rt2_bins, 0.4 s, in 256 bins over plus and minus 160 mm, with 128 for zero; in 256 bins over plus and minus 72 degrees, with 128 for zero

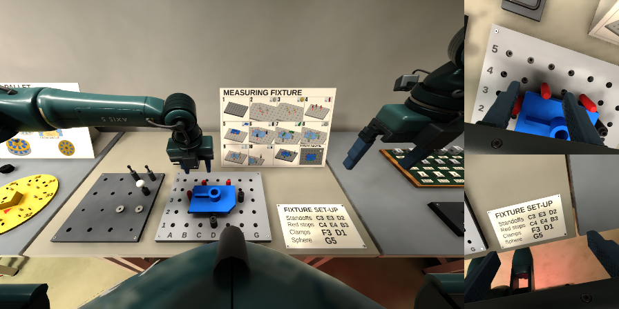R 332 -306 242, 0 0 -100, 0 -100 0, 110. L 425 106 116, 14 1 -99, 8 -100 0, 55. Base. Head 0 44. Camera 111 0 479, 72 0 -69, 0 -100 0

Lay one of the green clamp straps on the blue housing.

0 128 128 128 128 128 128 0 198 156 128 129 119 134 79 128 128 128 128 128
